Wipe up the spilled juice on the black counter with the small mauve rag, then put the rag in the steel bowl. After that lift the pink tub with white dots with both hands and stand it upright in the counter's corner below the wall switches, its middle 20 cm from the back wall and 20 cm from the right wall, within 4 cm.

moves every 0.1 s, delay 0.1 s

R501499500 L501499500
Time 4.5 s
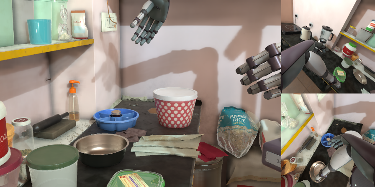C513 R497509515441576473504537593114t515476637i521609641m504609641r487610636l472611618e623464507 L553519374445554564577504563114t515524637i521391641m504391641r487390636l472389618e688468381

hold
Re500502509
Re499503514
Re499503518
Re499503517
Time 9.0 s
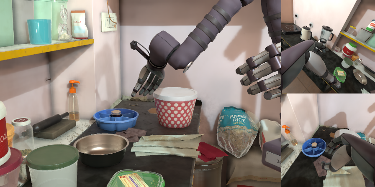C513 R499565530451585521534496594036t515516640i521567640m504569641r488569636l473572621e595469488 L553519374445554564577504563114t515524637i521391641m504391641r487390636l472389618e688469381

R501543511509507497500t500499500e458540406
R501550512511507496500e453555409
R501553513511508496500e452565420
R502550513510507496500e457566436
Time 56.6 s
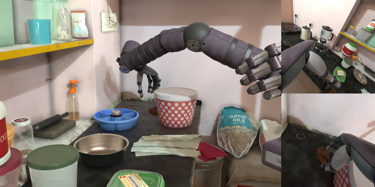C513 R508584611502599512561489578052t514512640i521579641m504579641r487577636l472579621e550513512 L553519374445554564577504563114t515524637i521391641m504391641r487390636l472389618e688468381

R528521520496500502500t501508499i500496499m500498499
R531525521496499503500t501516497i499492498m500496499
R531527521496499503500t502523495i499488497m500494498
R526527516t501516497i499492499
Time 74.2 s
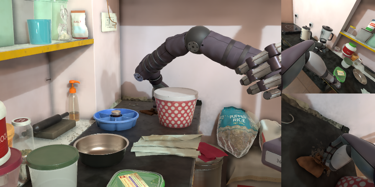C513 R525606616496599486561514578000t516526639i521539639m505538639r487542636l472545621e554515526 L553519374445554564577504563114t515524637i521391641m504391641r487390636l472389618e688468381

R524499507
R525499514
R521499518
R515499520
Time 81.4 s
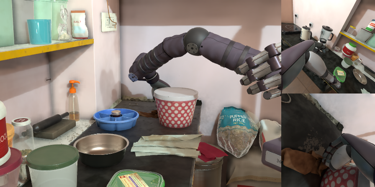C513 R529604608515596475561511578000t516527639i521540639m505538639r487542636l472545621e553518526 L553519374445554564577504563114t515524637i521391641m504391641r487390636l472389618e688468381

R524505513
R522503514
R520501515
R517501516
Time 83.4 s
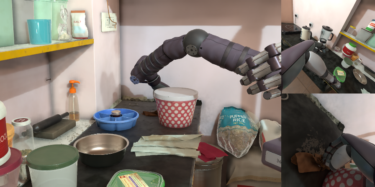C513 R531606609515596475561511578000t516527639i521540639m505538639r487542636l472545621e553518526 L553519374445554564577504563114t515524637i521391641m504391641r487390636l472389618e688468381

R523499511
R522499514
R518498515
R512498517
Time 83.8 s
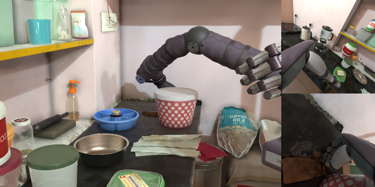C513 R537606612515596475561511578000t516527639i521540639m505538639r487542636l472545621e554517528 L553519374445554564577504563114t515524637i521391641m504391641r487390636l472389618e688468381

R502499515
R492499512
R485499506
R481499500
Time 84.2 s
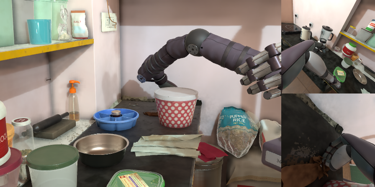C513 R536606617515596475561511578000t516527639i521540639m505538639r487542636l472545621e554520531 L553519374445554564577504563114t515524637i521391641m504391641r487390636l472389618e688468381

R479499494
R479499490
R481499486
R484499483
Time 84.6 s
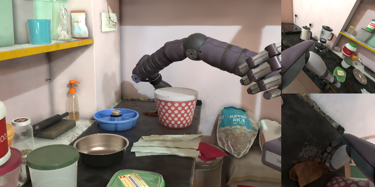C513 R530606615516596475561511578000t516527639i521540639m505538639r487542636l472545621e553523531 L553519374445554564577504563114t515524637i521391641m504391641r487390636l472389618e688468381

R489498483
R495499484
R505499489
R514499495
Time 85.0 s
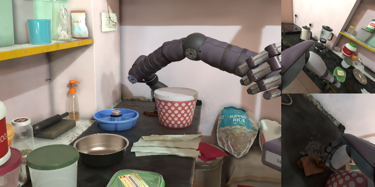C513 R527606610515596475561511578000t516527639i521540639m505538639r487542636l472545621e552522528 L553519374445554564577504563114t515524637i521391641m504391641r487390636l472389618e688468381

R521498501
R523498505
R523499509
R522499512
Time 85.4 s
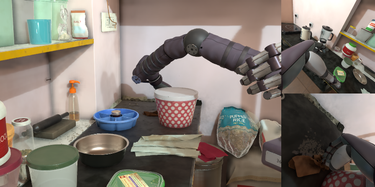C513 R533606610515596475561511578000t516527639i521540639m505538639r487542636l472545621e553518527 L553519374445554564577504563114t515524637i521391641m504391641r487390636l472389618e688468381

R519499512
R516499510
hold
R506499503
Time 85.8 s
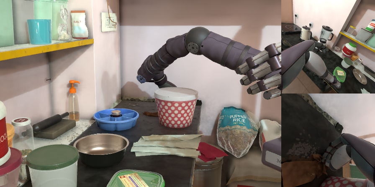C513 R538606614515596475561511578000t516527639i521540639m505538639r487542636l472545621e554517529 L553519374445554564577504563114t515524637i521391641m504391641r487390636l472389618e688468381

hold
hold
hold
hold
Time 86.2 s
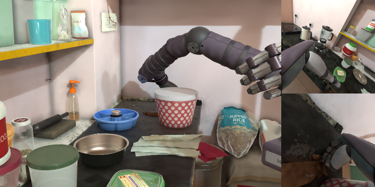C513 R538606614515596475561511578000t516527639i521540639m505538639r487542636l472545621e554517529 L553519374445554564577504563114t515524637i521391641m504391641r487390636l472389618e688468381

R500499503
R498499506
R495499511501499500500
R492499515
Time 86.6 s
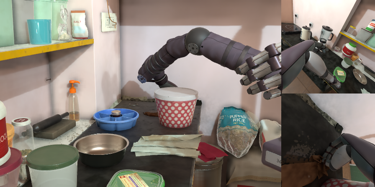C513 R538606616515596475561511578000t516527639i521540639m505538639r487542636l472545621e554519530 L553519374445554564577504563114t515524637i521391641m504391641r487390636l472389618e688468381

R488499515
R485499513
R482499510
R480499507
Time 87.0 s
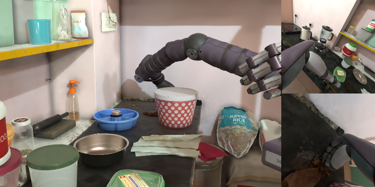C513 R533606620516596476561510579000t516527639i521540639m505538639r487542636l472545621e554525534 L553519374445554564577504563114t515524637i521391641m504391641r487390636l472389618e688468381

R479499504
R479499501
R479499497
R479499494
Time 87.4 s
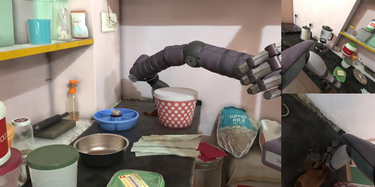C513 R526606621516596476561510579000t516527639i521540639m505538639r487542636l472545621e554531537 L553519374445554564577504563114t515524637i521391641m504391641r487390636l472389618e688468381

R479497491
R479495489
R479488487
R478480485
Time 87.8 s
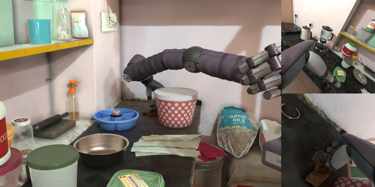C513 R519605618516596476561510579000t516527639i521540639m505538639r487542636l472545621e553536538 L553519374445554564577504563114t515524637i521391641m504391641r487390636l472389618e688468381

R478470482502500502500
R479461479505500503500
R480453475510500505500
R482447472514500506500
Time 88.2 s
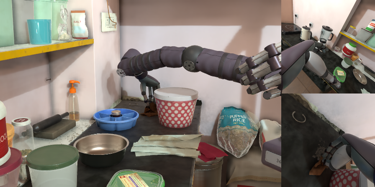C513 R512595613514597480560508579000t516527639i521540639m505538639r487542636l472545621e551530532 L553519374445554564577504563114t515524637i521391641m504391641r487390636l472389618e688468381

R484444471517501507500
R486444472517501507500
R488450476515501507500
R490460481512500506500
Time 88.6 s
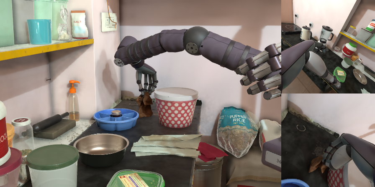C513 R506579605506600498561498579000t516527639i521540639m505538639r487542636l472545621e551513517 L553519374445554564577504563114t515524637i521391641m504391641r487390636l472389618e688468381

R494474488
R498486493504500501500
hold
hold
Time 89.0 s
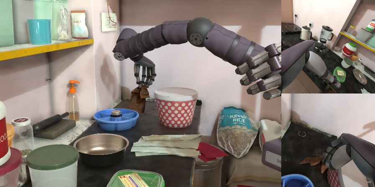C513 R504572603503600504561495579000t516527639i521540639m505538639r487542636l472545621e552509512 L553519374445554564577504563114t515524637i521391641m504391641r487390636l472389618e688468381

R501499499
hold
hold
hold
